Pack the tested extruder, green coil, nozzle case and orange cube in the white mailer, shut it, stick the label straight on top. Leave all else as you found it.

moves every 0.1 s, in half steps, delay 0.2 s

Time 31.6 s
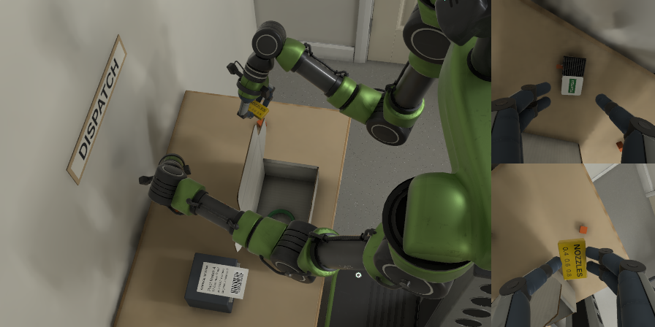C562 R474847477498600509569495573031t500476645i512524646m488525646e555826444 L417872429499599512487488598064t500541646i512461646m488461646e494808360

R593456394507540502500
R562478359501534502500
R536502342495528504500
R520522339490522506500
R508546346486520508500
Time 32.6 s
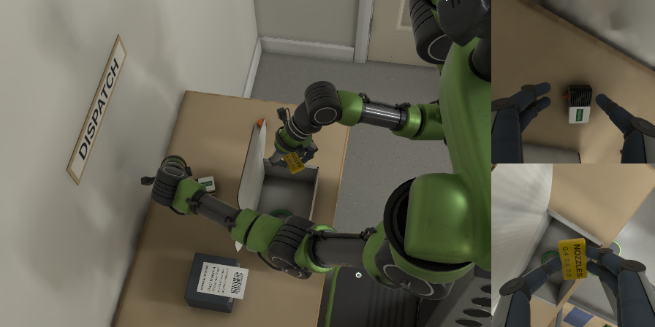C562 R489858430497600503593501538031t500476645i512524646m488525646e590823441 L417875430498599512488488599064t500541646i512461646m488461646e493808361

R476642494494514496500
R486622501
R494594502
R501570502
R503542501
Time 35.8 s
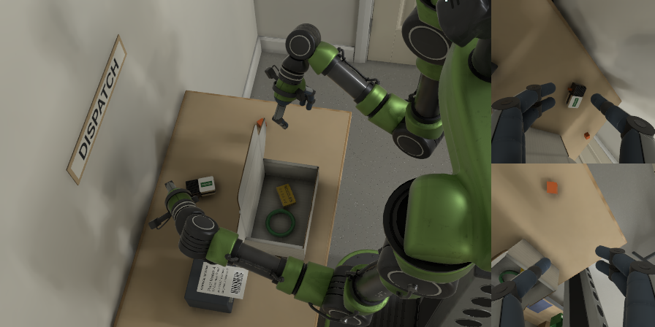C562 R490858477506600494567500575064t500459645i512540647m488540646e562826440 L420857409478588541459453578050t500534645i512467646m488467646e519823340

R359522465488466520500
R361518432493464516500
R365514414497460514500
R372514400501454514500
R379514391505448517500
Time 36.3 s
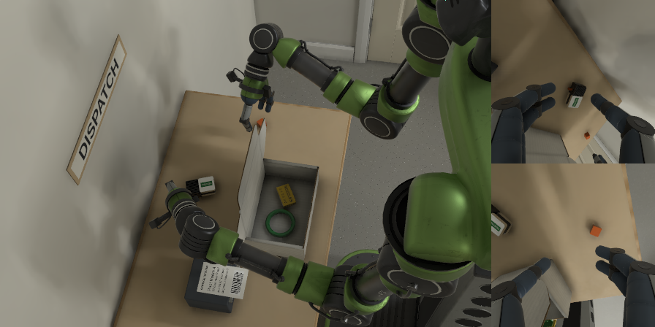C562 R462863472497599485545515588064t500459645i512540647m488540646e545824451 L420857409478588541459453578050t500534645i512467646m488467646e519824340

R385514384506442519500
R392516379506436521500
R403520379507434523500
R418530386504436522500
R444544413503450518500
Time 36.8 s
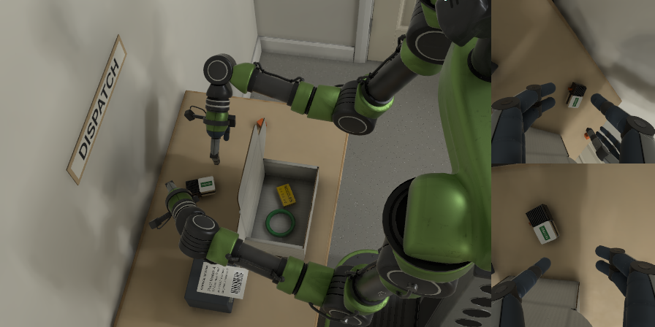C562 R438867450490599486504514599064t500459645i512540647m488540646e527818450 L420857409478588541459453578050t500534645i512467646m488467646e519824340

R467552444501468513500
R486542471
hold
R501508497501498502500
hold
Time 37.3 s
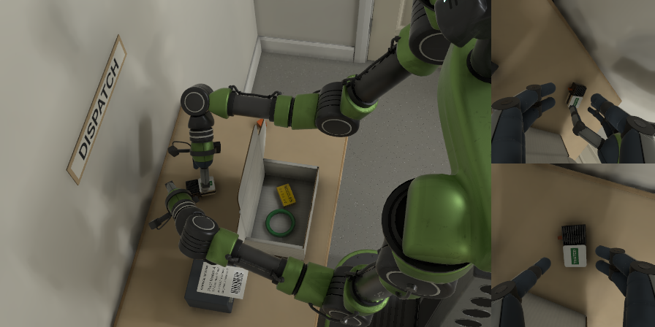C562 R430875438485598485480512597064t500459645i512540647m488540646e520815448 L420857409478588541459453578050t500534645i512467646m488467646e520824340

hold
R502498499
hold
hold
R502496499 L500498500
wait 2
L502500499
hold
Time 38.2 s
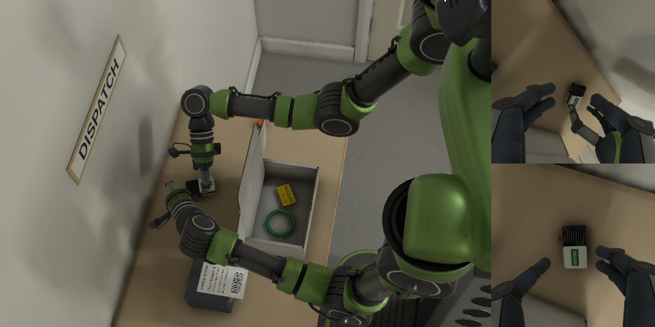C562 R430875438485598485480512597064t500459645i512540647m488540646e520815447 L420857409478588541459453578050t500534645i512467646m488467646e519824340

hold
R502520499500502500500t500503500i500498500m500498500
R502542499500504500500t500507500i500495500m500495500
R502556499t500503500i500498500m500498500
R502556499500504500500t500507499i500494499m500494499
R502542499500504500500t500505500i500495500m500495500
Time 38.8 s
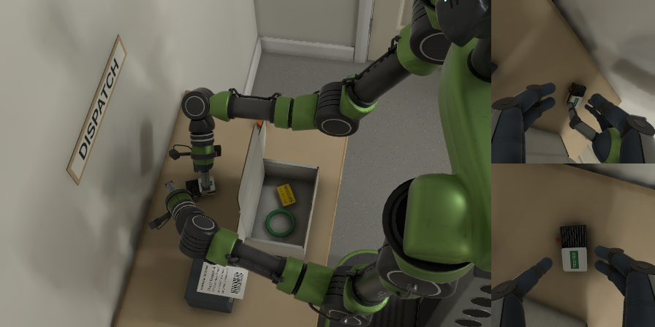C562 R430882438485598485482512598056t500464645i512537647m488537646e519815448 L420857409478588541459453578050t500534645i512467646m488467646e519824340

R504528499i500495500
Rt500504501i500495501m500496501
Rt500504500i500495500m500496500
Rt500504500i500495500m500495500
R502500499t500499500i500495500m500495500
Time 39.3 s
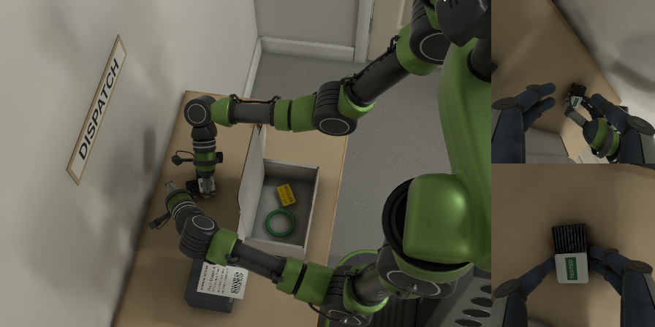C562 R430886438485598486483512598044t500469645i512530647m488531647e519814448 L420857409478588541459453578050t500534645i512467646m488467646e519824340

Ri500495500m500495500
Rt500504499i500497499m500498499
Rt500513497i500494498m500494499
Rt500521494i500489497m500490497
Rt500521493i500487496m500487496
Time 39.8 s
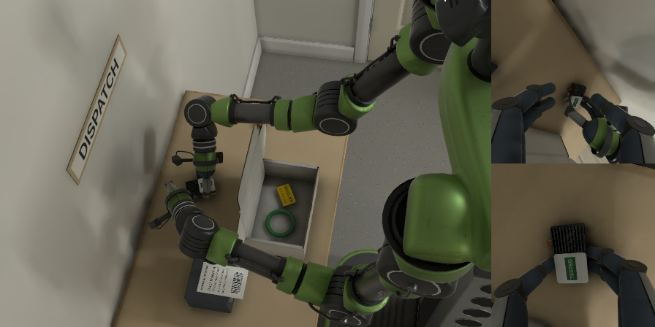C562 R430887438485598486483512598038t500472645i512527646m488527646e518814448 L420857409478588541459453578050t500534645i512467646m488467646e519824340

Ri500485496m500485496
Rt500518494
R502494499
R502472499
R504444505498502501500
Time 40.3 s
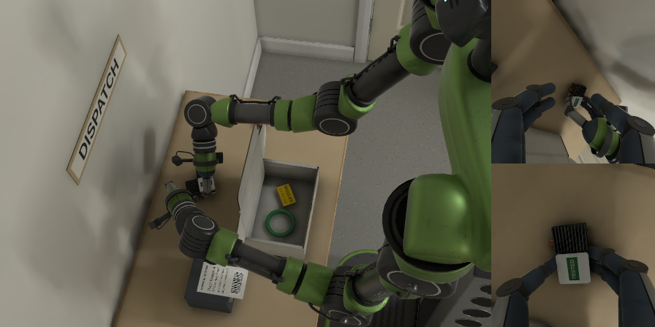C562 R430886438485598486483512598037t500473644i512527646m488528646e519814448 L420857409478588541459453578050t500534645i512467646m488467646e519824340

R515414526498512501500
R530394553498524501500
R551388581500538500500
R571392597504546499500
R587398601508550499500
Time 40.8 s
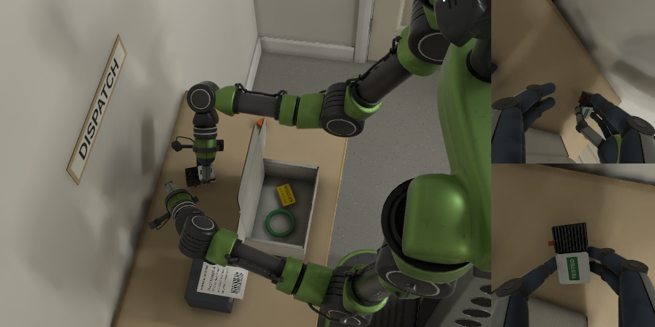C562 R433871445483598487494513599037t500473644i512527647m488528646e526818449 L420857409478588542459453578050t500534645i512467646m488467646e519824340

R596402600513550499500
R604402594520550501500
R610404588526550500500
R618404576532552500500
R625406565537554500500
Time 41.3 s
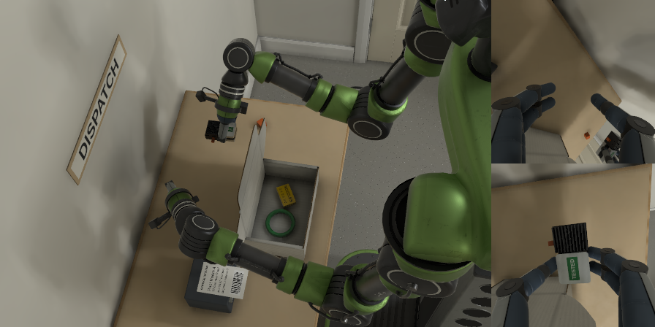C562 R452851466481598502528503596037t500473644i512527647m488528646e543824448 L420857409478588542459453578050t500534645i512467646m488467646e519824340

R635414543539556500500
R644428516538556498500
R642460474527550498500
R633494434516540498500
R608532399504524499500
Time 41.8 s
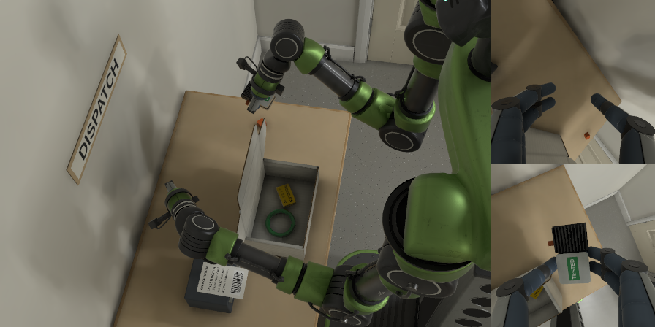C562 R482836472489594533564481575037t500473644i512527647m488528646e563826439 L420857409478588541459453578050t500534645i512467646m488467646e519823340

R583558379494510500500
R551576368486500503500
R524584366480492504500
R497586361477488507500
R477586361473486508500
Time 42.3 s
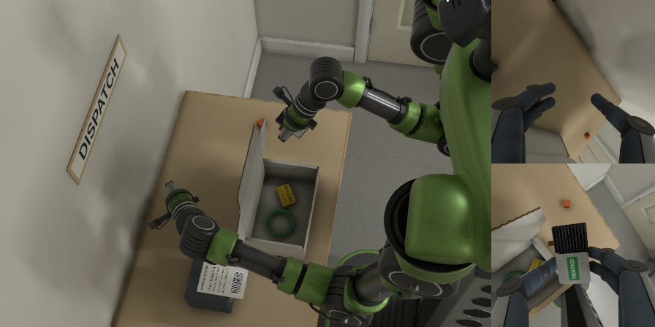C562 R495848447490595528567486573037t500473644i512527647m488528646e592822435 L420857409478588542459453578050t500534645i512467646m488467646e519823340

R463584358472486511500
R457580358472484511500
R455580361472486511500
R459582370473486508500
R470586398479490506500
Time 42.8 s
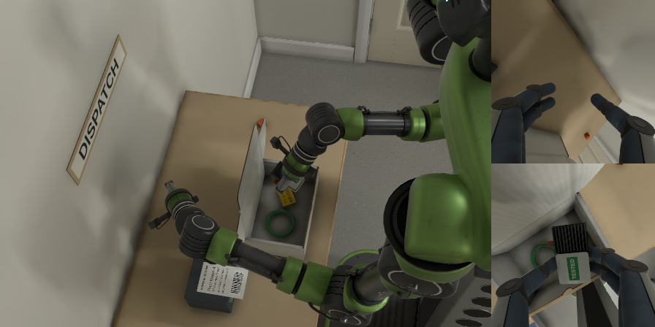C562 R487864422482598511561502579037t500473644i512527647m488528646e592822444 L420857409478588541459453578050t500534645i512467646m488467646e519823340

R482588432484494504500
R490578463
R496562484
R498538494
hold
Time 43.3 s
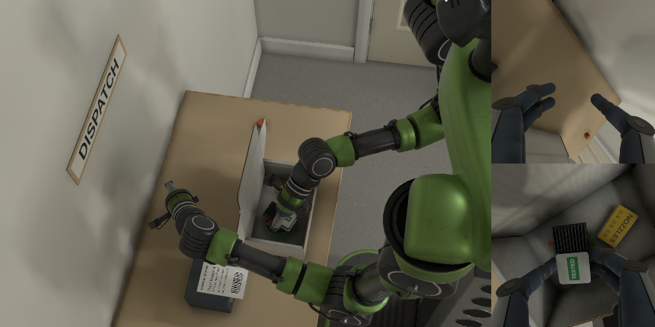C562 R483881408480598501558511581037t500473644i512527647m488528646e588823446 L420857409478588541459453578050t500534645i512467646m488467646e519823340

hold
R502500499t500517495i500484495
hold
hold
hold
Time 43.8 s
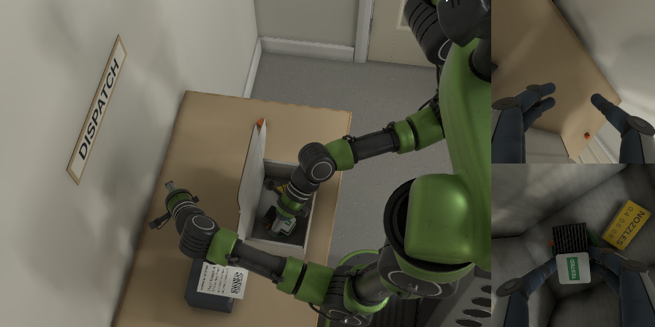C562 R483883408479598500557512581037t500473644i512527646m488528646e587823446 L420857409478588541459453578050t500534645i512467646m488467646e519823340

hold
R502500499
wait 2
R502500499t500513497i500488497m500488497
Rt500504499i500496499m500496499
Rt500499500i500501500m500501500
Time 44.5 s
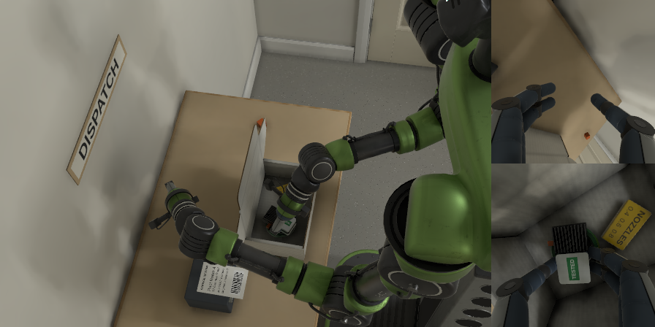C562 R483883408479598500557512581037t500473644i512527646m488528646e587823446 L420857409478588541459453578050t500534645i512467646m488467646e519823340

Rt500498500i500502500m500502500
Rt500497500i500503500m500504500
Rt500497500i500504500m500505500
Rt500495500i500505500m500506500
Rm500506500
Rm500505501
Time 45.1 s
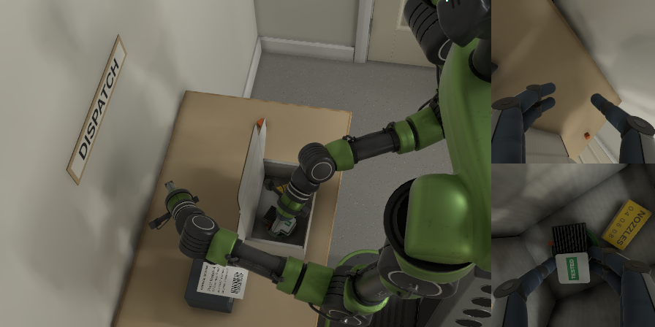C562 R483883408479598500557512581047t500468645i512531647m488532646e587823446 L420857409478588541459453578050t500534645i512467646m488467646e519823340

Rt500499501m500502501
Rm500499500
hold
R502494499m500498500
R502472499m500498500
R503444501
R507410512
